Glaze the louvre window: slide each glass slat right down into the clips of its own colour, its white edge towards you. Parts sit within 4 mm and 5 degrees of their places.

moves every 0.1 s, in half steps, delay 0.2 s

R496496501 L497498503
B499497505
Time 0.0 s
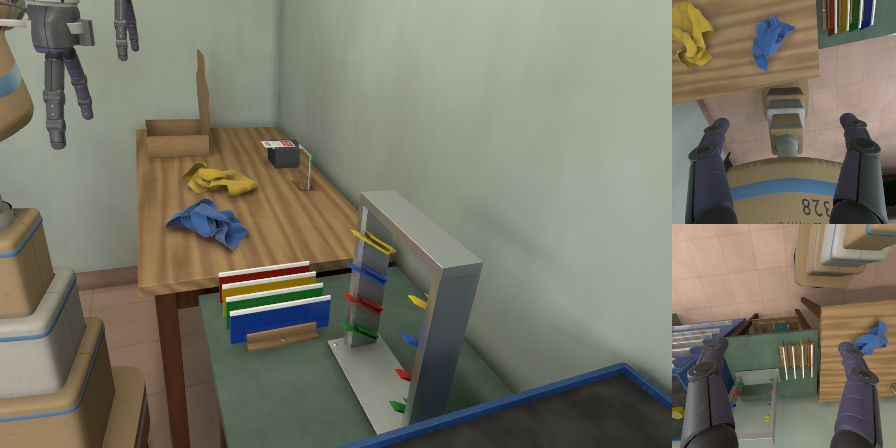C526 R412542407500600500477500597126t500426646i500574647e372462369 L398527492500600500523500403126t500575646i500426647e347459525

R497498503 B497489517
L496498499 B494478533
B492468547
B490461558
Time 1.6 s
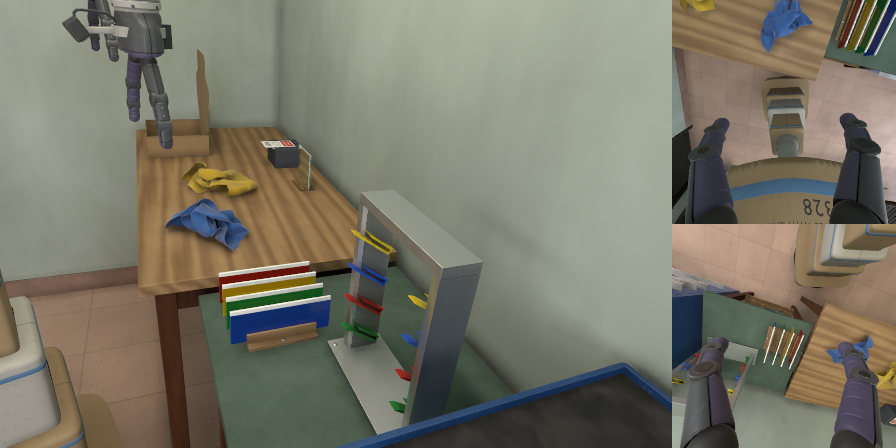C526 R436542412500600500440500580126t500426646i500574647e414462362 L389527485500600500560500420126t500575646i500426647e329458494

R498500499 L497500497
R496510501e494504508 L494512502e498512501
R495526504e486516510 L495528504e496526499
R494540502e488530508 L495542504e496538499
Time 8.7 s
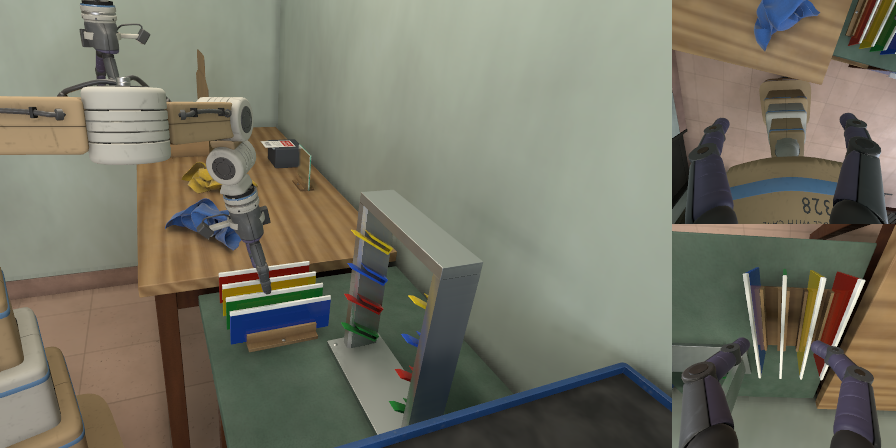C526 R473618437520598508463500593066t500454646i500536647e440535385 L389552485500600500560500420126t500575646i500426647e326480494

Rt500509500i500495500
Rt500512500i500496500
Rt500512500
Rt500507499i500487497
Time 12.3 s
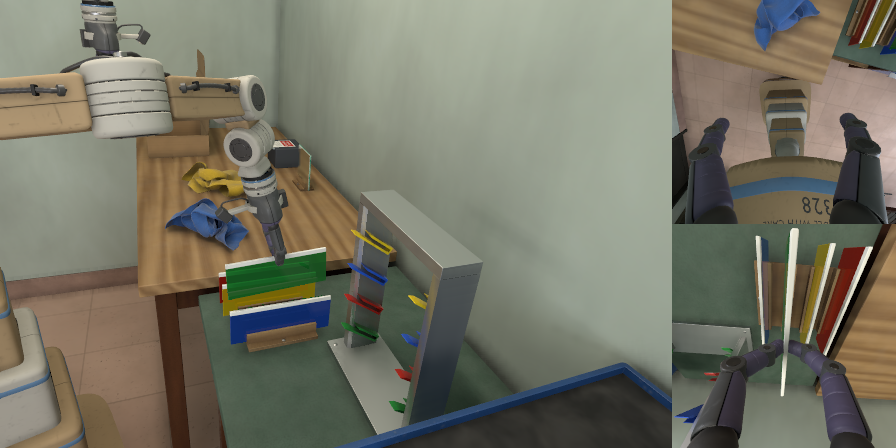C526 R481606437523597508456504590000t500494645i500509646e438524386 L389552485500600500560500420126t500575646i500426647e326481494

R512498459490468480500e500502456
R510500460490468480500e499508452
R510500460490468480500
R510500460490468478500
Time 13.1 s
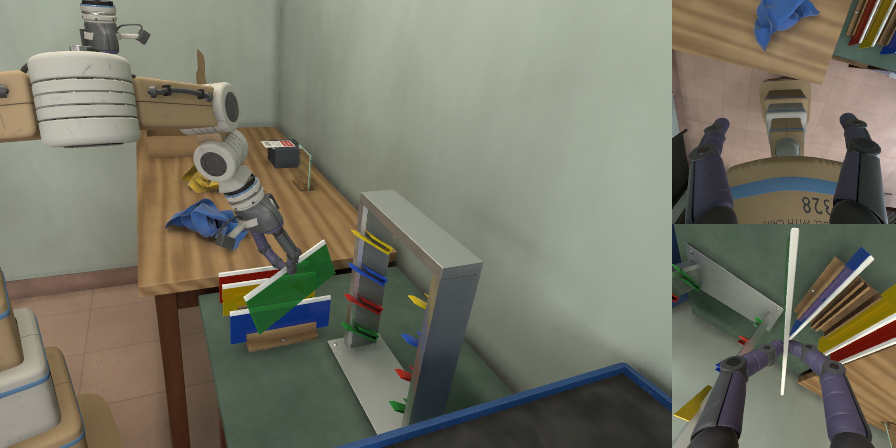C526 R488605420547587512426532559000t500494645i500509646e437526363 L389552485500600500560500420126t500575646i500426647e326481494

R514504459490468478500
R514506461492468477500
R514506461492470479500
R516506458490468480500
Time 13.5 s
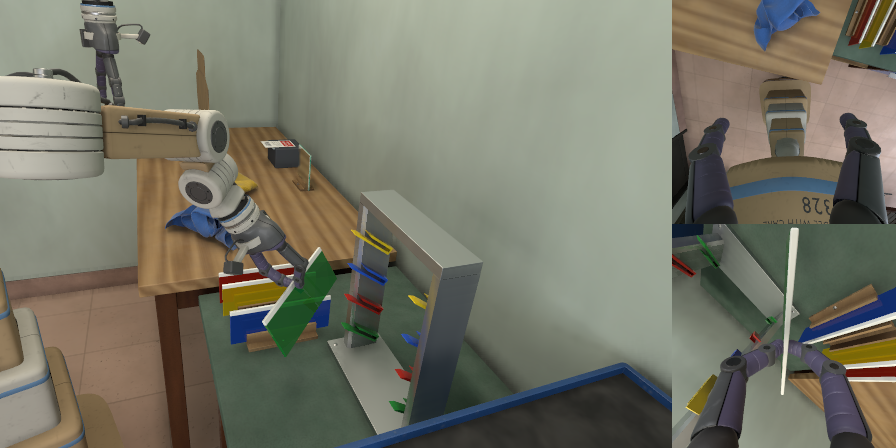C526 R492606412556581518421546540000t500494645i500509646e434529352 L389552485500600500560500420126t500575646i500426647e326481494

R516506460490468478500
R516510460490468478500
R518510460492466477500
R520510459492466477500
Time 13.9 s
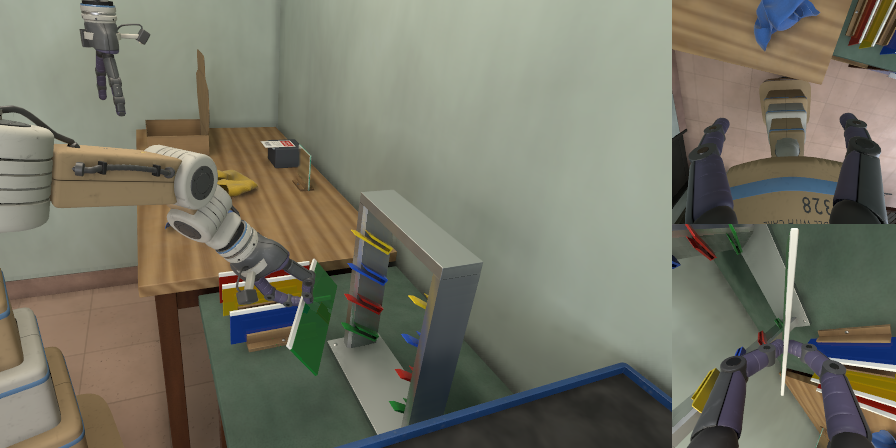C526 R497609403563573528422561516000t500494645i500509646e426537337 L389552485500600500560500420126t500575646i500426647e326481494

R520508461492468477500
R520510461490468478500
R521512463490468478500
R525514470493472481500
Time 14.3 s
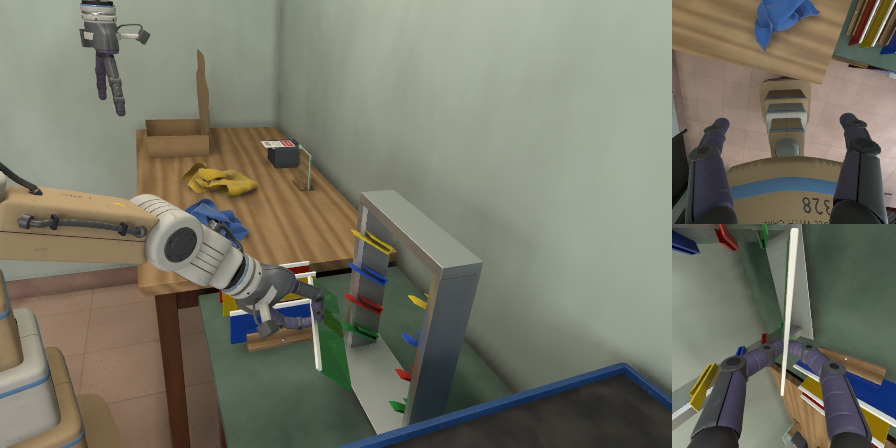C526 R501612396565566538430572496000t500494645i500509646e421540331 L389552485500600500560500420126t500575646i500426647e326481494

R528518480494480485500e511514516
R525514493495488491500e517514522
R516512504
R507502504t500526484i500459470
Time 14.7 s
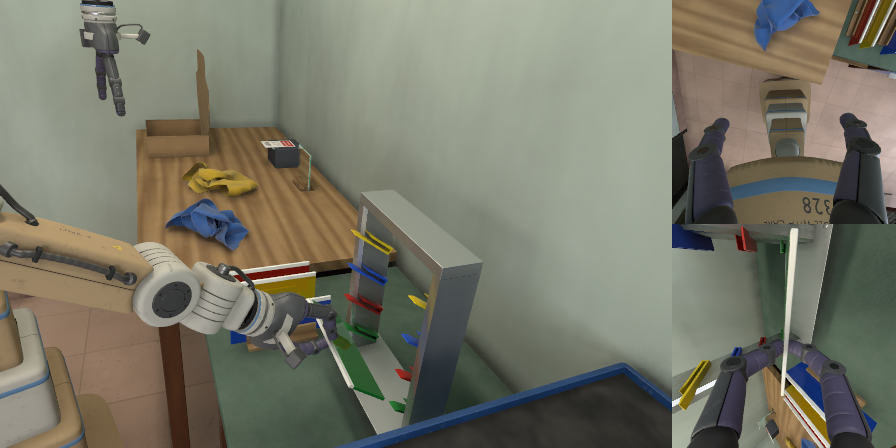C526 R508617389565559547444580478000t500494645i500509646e422544332 L389552485500600500560500420126t500575646i500426647e326481494

hold
hold
hold
R496496501
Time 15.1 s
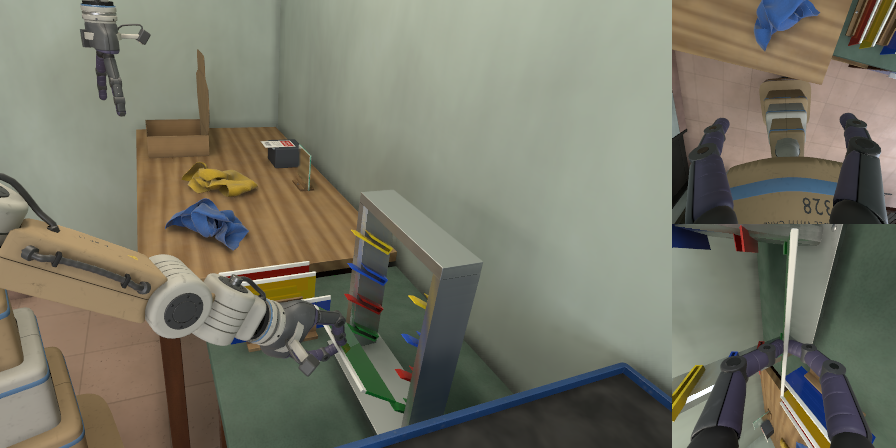C526 R510618390565559548444580477000t500494645i500509646e423544333 L389552485500600500560500420126t500575646i500426647e326480494

hold
hold
hold
R503500503501502498500
R508506506501504496500
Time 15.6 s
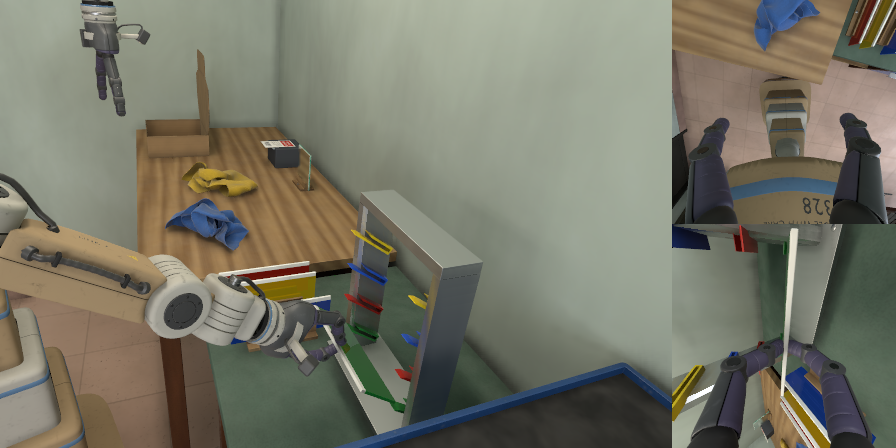C526 R510618390565559548444580477000t500494645i500509646e423544333 L389552485500600500560500420126t500575646i500426647e326480494

R513510509499502496500
R517510508
R517510508
R517510508
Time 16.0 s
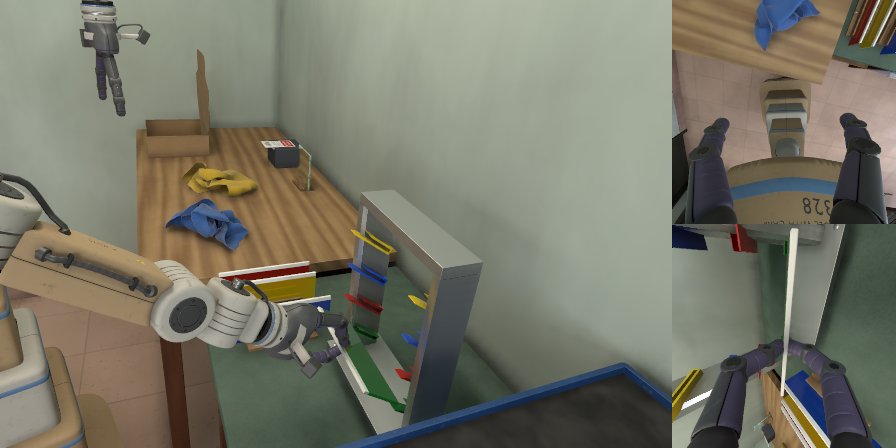C526 R513620392567558547446581478000t500494645i500509646e426546337 L389552485500600500560500420126t500575646i500426647e326480494

R519514509
R524518510501500496500
R528522513
R528524513501502496500
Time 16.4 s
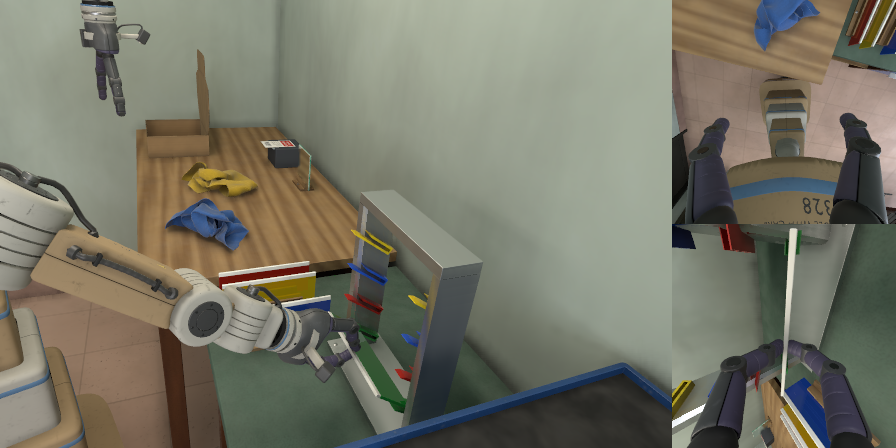C526 R517624393567558547446581478000t500494645i500509646e429548342 L389552485500600500560500420126t500575646i500426647e326480494

R527520513
R522514511
R517510508
R512506505
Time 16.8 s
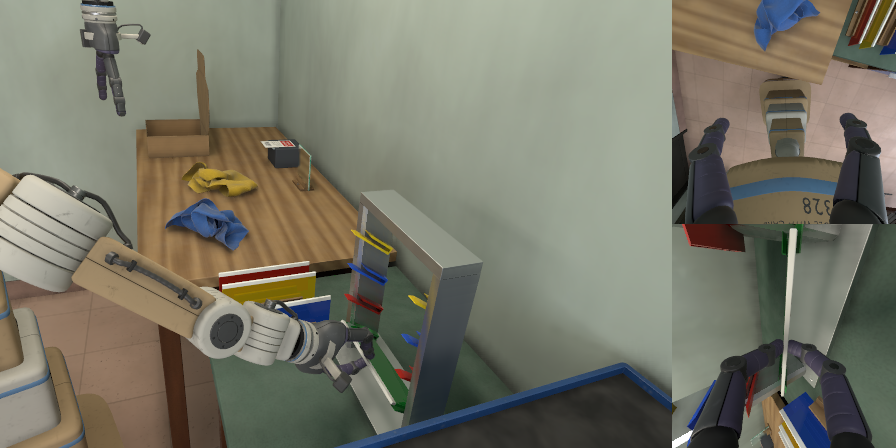C526 R524630396568556547447582479000t500494645i500509646e433556353 L389552485500600500560500420126t500575646i500426647e326480494

R509504504
R509504504
Rt500527483i500460472
hold
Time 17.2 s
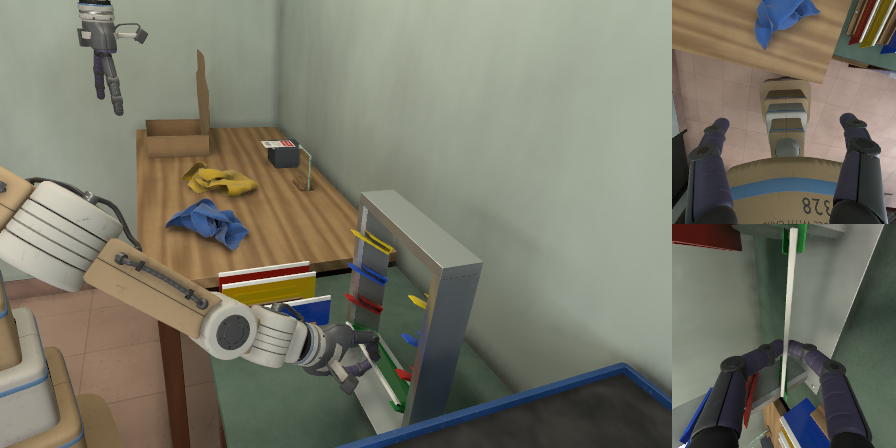C526 R526631397568556547448582479000t500494645i500509646e433558355 L388552485500600500560500420126t500575646i500426647e326481494

hold
R502500501
R498494499
R493492498
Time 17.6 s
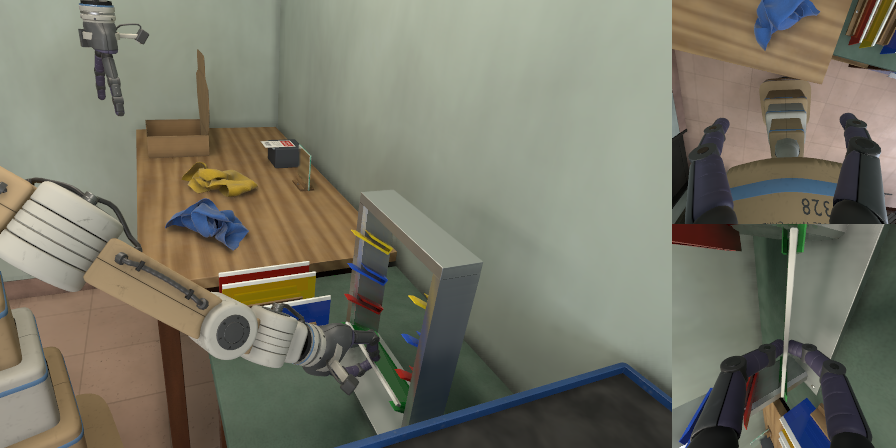C526 R526631397568556547447582479000t500494645i500509646e433558355 L389552485500600500560500420126t500575646i500426647e327481494

R491490498
hold
hold
hold
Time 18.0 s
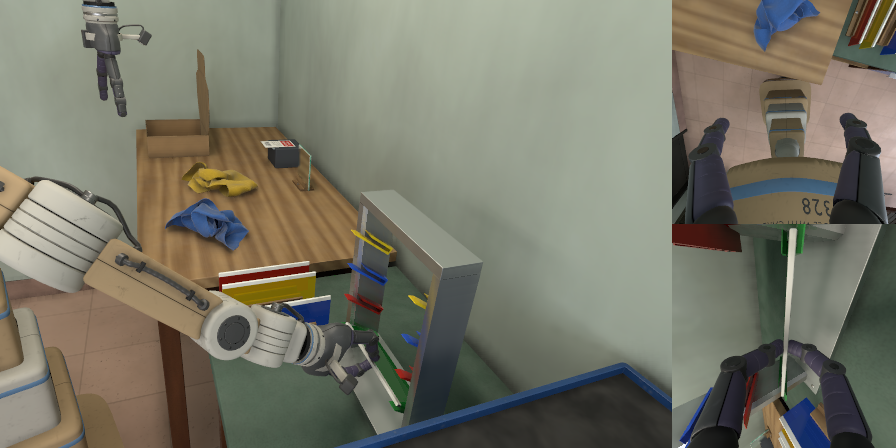C526 R525631397568556547447582479000t500494645i500509646e433556353 L390552485499600500560501420126t500575646i500426647e326481494

hold
R484486496
R473478491
R466470489
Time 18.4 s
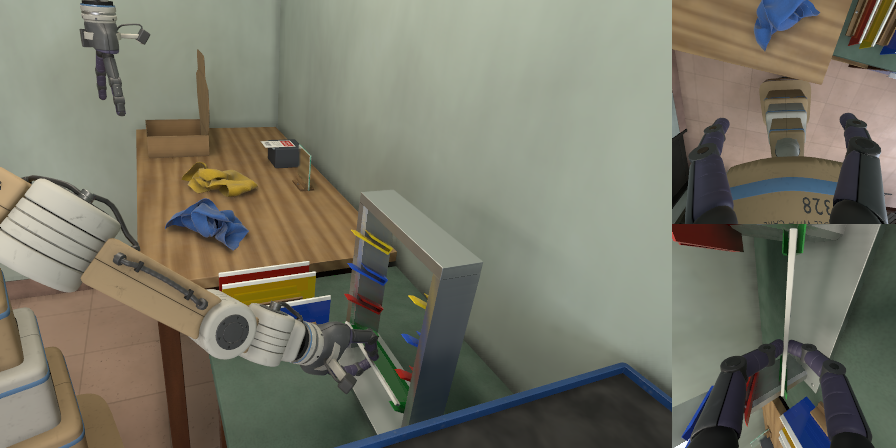C526 R525630396568556547447582479000t500494645i500509646e433554351 L389552485500600500560500420126t500575646i500426647e326480494

R463470487
R459468486
R456466485
R456464485
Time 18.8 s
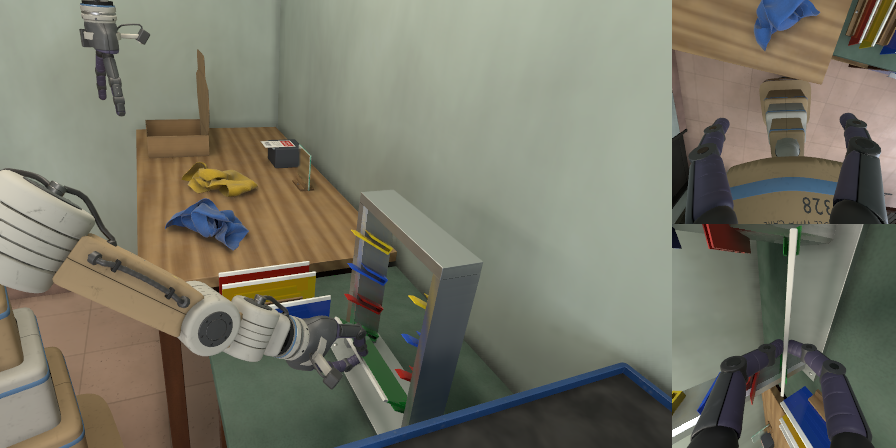C526 R519626394569556547448582479000t500494645i500509646e430550344 L389552485500600500560500420126t500575646i500426647e326480494

R456462483
R450456483
R445452482501498502500
R450454483499498502500
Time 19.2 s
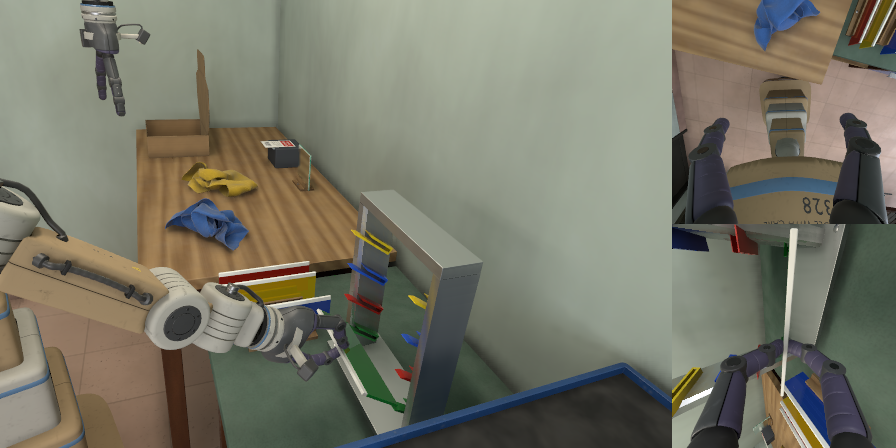C526 R510619390569556547448582479000t500494645i500509646e423545333 L389552485500600500560500420126t500575646i500426647e326480494

R456462485
R471472491501500502500
R482480495
R498494501
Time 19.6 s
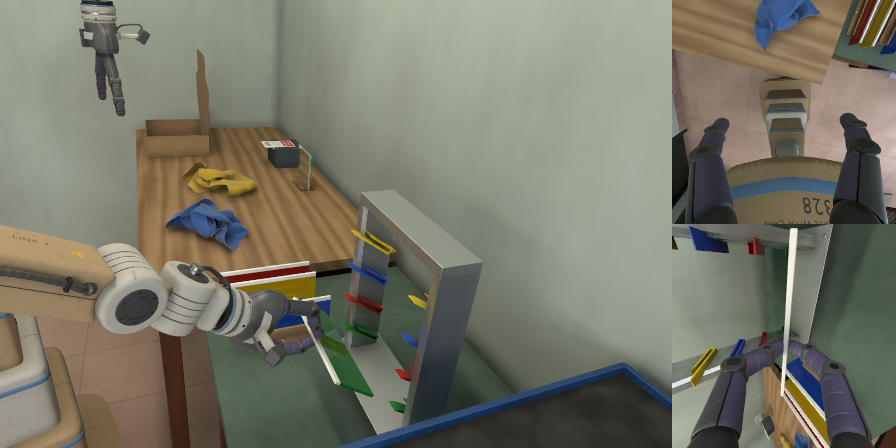C526 R500611386568557546447582478000t500494645i500509646e413543323 L389552485500600500560500420126t500575646i500426647e326480494

R514508506
R527518513
R533522516
R533522514
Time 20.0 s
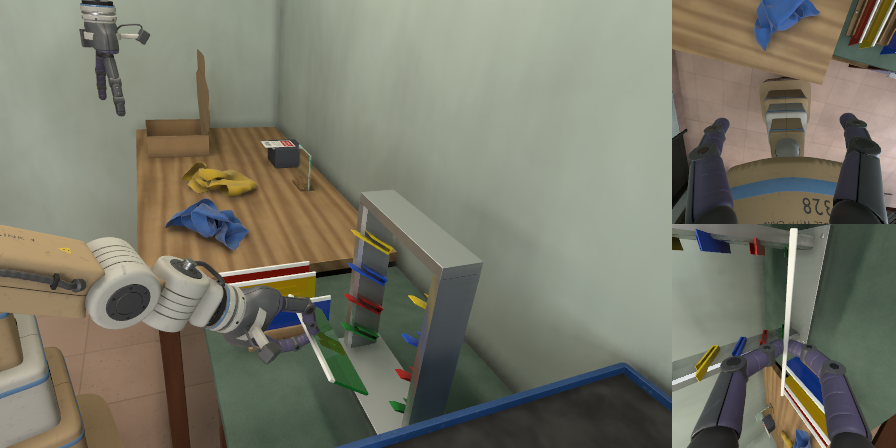C526 R500610386567557547446581478000t500494645i500509646e413543323 L389552485500600500560500420126t500575646i500426647e326481494

R526516512
R519512507
R510506506
R503500503
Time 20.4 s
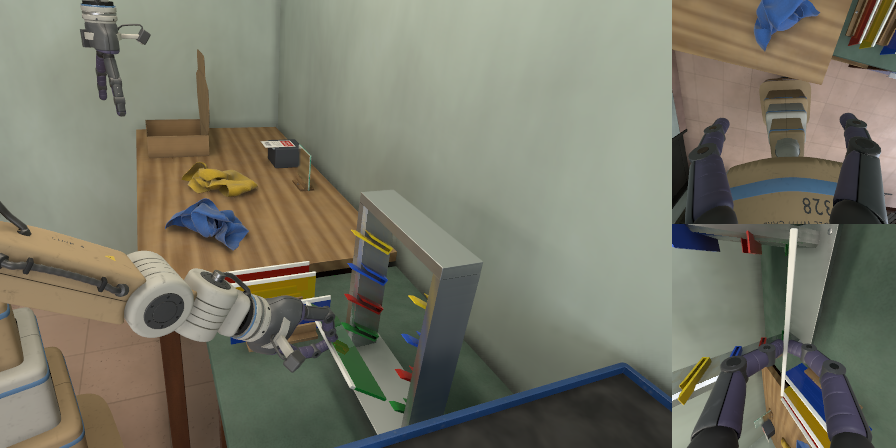C526 R508616389567557547446581478000t500494645i500509646e421544331 L389552485500600500560500420126t500575646i500426647e326480494

hold
hold
hold
hold
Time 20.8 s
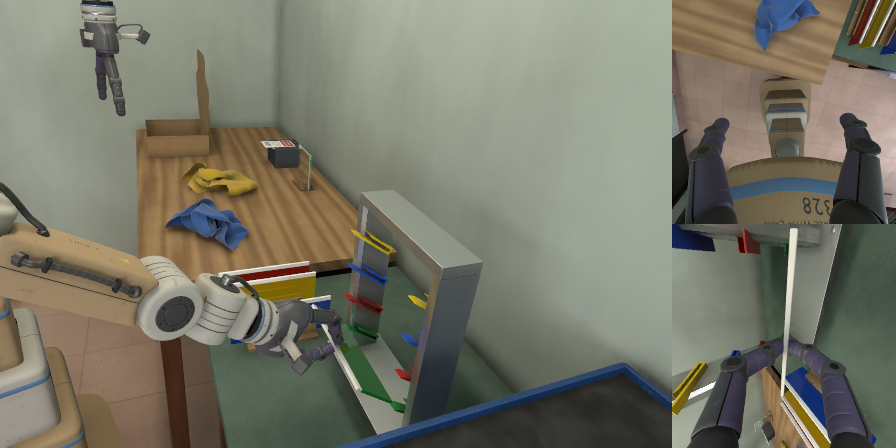C526 R509617390567557547446581478000t500494645i500509646e422545332 L389552485500600500560500420126t500575646i500426647e326480494

hold
hold
R503500503497500503500
R510504506496500507500
